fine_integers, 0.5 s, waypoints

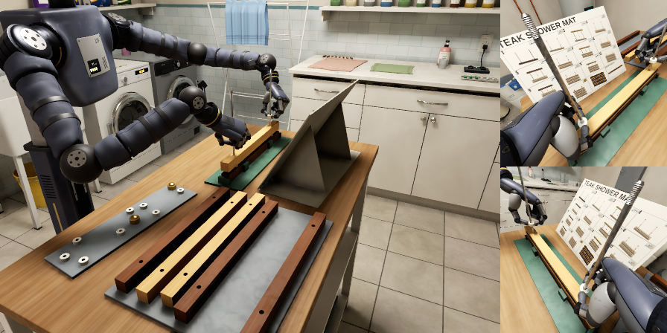R 564 -58 108, -9 38 -92, 97 23 0, 6, tips 18 31 107, 18 61 108, 6 44 65, -10 42 58, -21 41 53. L 644 206 107, -24 -31 -92, -80 60 1, 6, tips 18 -31 107, 18 -61 109, 6 -45 63, -10 -43 56, -22 -42 51. Base. Camera 785 -1032 550, -15 88 -46, 99 17 -1
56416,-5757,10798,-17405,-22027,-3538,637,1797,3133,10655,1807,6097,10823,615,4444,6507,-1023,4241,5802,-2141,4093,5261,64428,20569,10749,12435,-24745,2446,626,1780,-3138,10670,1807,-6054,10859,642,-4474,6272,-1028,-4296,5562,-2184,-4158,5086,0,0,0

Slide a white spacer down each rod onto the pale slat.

56406,-5727,7539,-17420,-22015,-3573,0,1798,3335,10537,1892,5598,10609,617,4442,6516,-1060,4188,5779,-2101,4089,5264,64483,20543,7436,12457,-24762,2460,0,1790,-3720,10304,1968,-5107,10377,643,-4449,6317,-1043,-4323,5525,-2138,-4157,5089,-1,-2,-2
